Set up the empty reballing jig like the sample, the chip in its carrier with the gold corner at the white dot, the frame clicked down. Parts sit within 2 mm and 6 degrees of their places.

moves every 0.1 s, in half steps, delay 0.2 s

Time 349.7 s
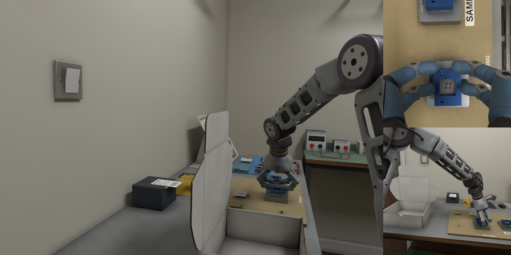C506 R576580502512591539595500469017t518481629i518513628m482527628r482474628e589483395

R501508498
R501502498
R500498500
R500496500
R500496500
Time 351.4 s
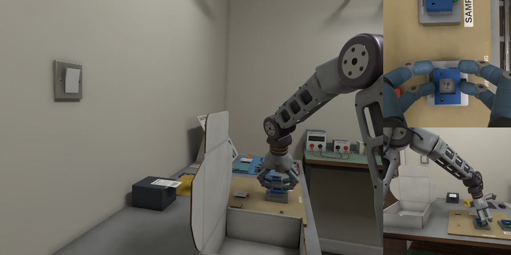C506 R576579502513591539595500469043t518470631i518529630m482530630r482470630e589483395

hold
hold
R500486500
R500470500t500498502i500503502m500503502r500497502
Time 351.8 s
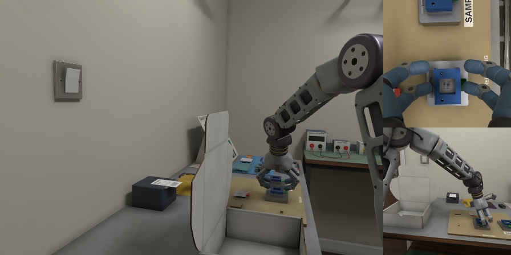C506 R576579502513591539595500469046t518469631i518531630m482531630r482469630e589483395

R500448497t500494507i500506507m500506507r500494507
R502430494500500503500t500492510i500509511m500509511r500491511
R504412481501498506500t500490513i500510513m500510513r500490513
R507406468501498508500t500489509i500511509m500511509r500490509
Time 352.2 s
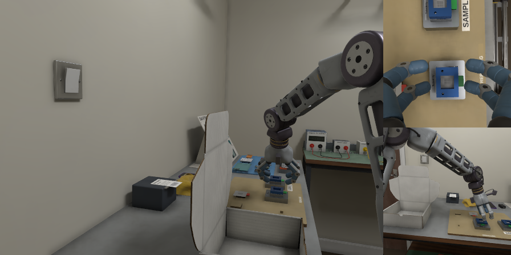C506 R576566501512591539595501469061t518462639i518539639m482539639r482461639e590482390

R507414458503498510500i500507505m500507505r500493505
R508432456503498510500
R506452465501498508500
R505470476501498506500
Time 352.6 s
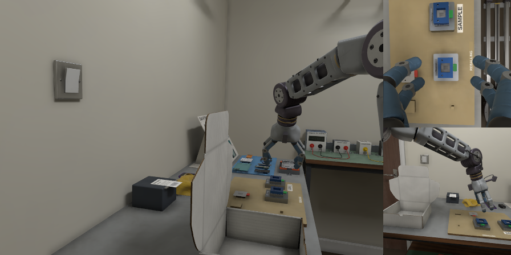C506 R577551493506591541595507471079t518453647i518548646m482548646r482452646e594478377

R502486487
hold
hold
hold
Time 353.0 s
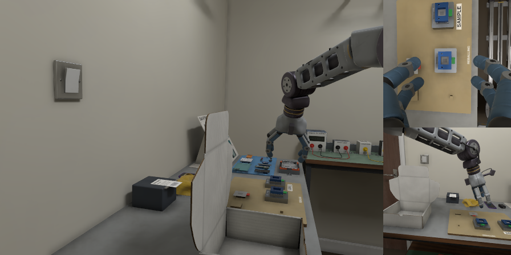C506 R578547490503591541595510471080t518452646i518548646m482548646r482452646e595478372

hold
hold
hold
hold
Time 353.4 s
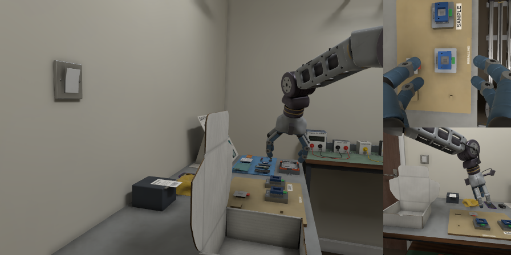C506 R578547490503591541595510471080t518452646i518548646m482548646r482452646e595478372

hold
hold
hold
hold
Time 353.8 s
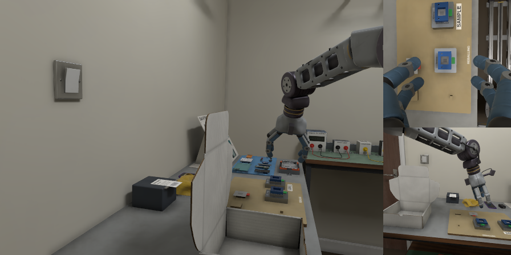C506 R578547490503591541595510471080t518452646i518548646m482548646r482452646e595478372

done
